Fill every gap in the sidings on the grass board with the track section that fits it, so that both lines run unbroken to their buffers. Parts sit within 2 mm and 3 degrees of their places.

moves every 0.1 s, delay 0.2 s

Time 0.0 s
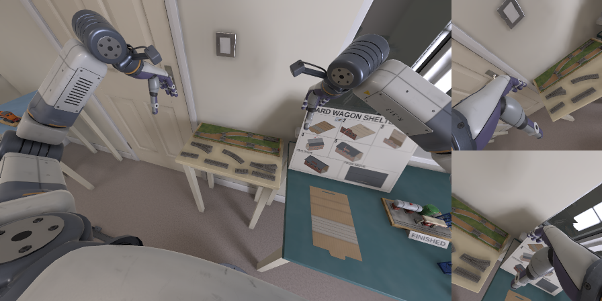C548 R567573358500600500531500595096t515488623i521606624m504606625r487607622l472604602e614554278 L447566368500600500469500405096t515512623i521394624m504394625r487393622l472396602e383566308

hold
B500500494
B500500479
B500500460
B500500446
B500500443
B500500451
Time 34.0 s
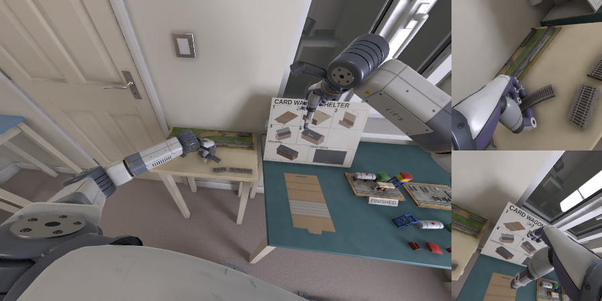C548 R567573358500600500531500595096t515488623i521606624m504606625r487607622l472604602e614554278 L477651378500600500453500412012t517472607i517433608m506457574r490460566l478461559e399599306

Lt500500498i501503498
Lt500497497i501505497m500500497r500499498l501500498
L500499500t500493496i501506496r500500497
L500492500m500500497l501500497
L500484502t501493498i501508497m500500497r500500497
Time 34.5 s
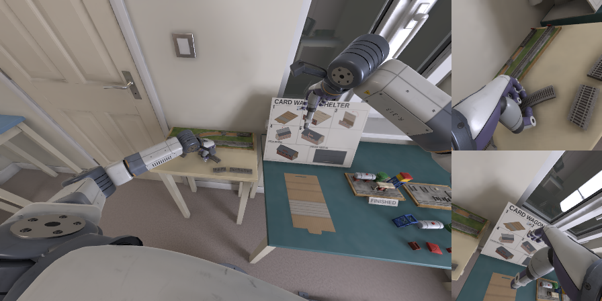C548 R567573358500600500531500595096t515488623i521606624m504606625r487607622l472604602e614554278 L477651378500600500453500412011t517472606i518436607m506457572r490459564l479461558e399599306

L499478512500495500500m500500497r500500497l501500498
L499477524500489501500m500500497l500500498
L498482535500484501500t500493497m500500497r500500497l500500498
L498489541500481502500
L497496543500480502500m500500497r500499497l500499498
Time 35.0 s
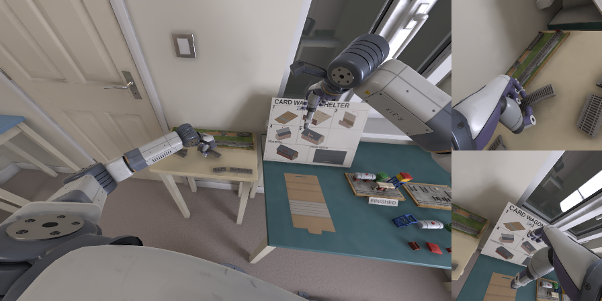C548 R567573358500600500531500595096t515488623i521606624m504606625r487607622l472604602e614554278 L477643384499600500461500408011t518471606i518436608m506457568r490460561l479460555e403597310

L498498544501479502500
L497500544501480502500
L497500544501480502500m500499498r500499498l500499498
L497502540500481502500e537490520
L498503536501483502500
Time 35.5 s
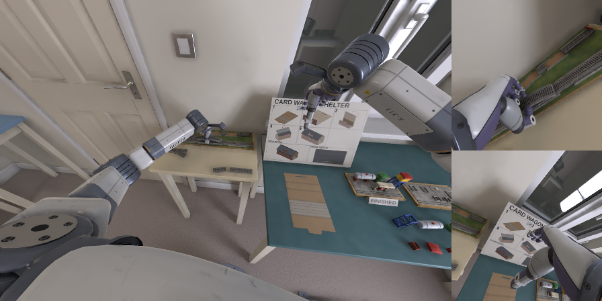C548 R567573358500600500531500595096t515488623i521606624m504606625r487607622l472604602e614554278 L475641405497600500493499400010t518471606i518436608m506457565r490459558l479459553e420597320

L498504528501488501500m500499499r499498499
L499505519501494501500
L499505510
L500505503
L500504500
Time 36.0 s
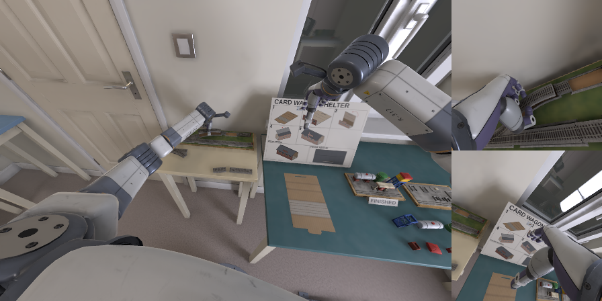C548 R567574358500600500531500595096t515488623i521606624m504606625r487607622l472604602e614554278 L474643419495600499514500401011t518471606i518436608m506455563r490457556l478459551e433594326

hold
L500501500
hold
hold
hold
